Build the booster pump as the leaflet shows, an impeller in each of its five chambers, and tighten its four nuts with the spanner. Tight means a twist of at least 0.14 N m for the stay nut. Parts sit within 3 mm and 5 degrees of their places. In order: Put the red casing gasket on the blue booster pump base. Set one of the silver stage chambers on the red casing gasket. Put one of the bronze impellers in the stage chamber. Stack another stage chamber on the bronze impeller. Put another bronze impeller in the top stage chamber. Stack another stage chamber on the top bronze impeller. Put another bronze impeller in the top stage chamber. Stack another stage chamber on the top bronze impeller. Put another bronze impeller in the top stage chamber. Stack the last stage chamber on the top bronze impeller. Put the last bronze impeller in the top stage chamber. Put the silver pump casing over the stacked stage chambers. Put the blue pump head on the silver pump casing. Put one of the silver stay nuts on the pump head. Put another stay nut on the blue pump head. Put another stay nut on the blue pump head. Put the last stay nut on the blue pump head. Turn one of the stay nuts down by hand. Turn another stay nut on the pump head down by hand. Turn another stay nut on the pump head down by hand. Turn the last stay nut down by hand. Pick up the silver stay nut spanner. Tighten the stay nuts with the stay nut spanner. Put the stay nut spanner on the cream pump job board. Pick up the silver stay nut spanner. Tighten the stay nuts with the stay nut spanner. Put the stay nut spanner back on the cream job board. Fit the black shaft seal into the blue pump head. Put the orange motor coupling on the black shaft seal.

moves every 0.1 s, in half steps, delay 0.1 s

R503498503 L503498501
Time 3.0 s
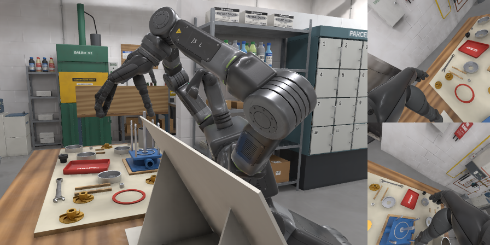C509 R459502495500600500400500501096t515488623i521606624m504606625r487607622l472604602e493499558 L465521412500600500600500499096t515512623i521394624m504394625r487393622l472396602e541512368

B499496504
B498485515
B497471530
B496458544
L502494512 B495447554
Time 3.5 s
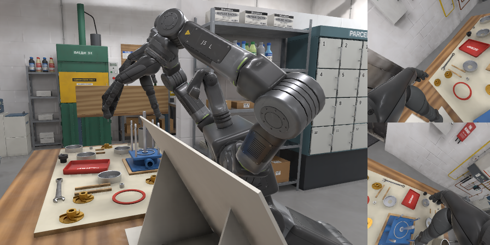C509 R460502496500600500400500495096t515488623i521606624m504606625r487607622l472604602e491499561 L470521413500600501600500505096t515512623i521394624m504394625r487393622l472396602e547512373

B495441560
B495440562
B496443560
B496449553
B496458544
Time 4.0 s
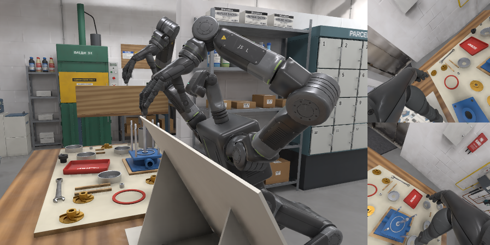C509 R461502504500600500404500473096t515488623i521606624m504606625r487607622l472604602e478499573 L490521425500600500596500527096t515512623i521394624m504394625r487393622l472396602e574512401

B497471530
B498485516
hold
R504498492
hold
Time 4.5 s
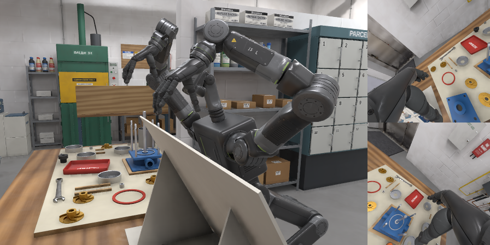C509 R461502506500600500406500466096t515488623i521606624m504606625r487607622l472604602e472499577 L496521430500600500594500534096t515512623i521394624m504394625r487393622l472396602e583512416

hold
hold
hold
hold
hold
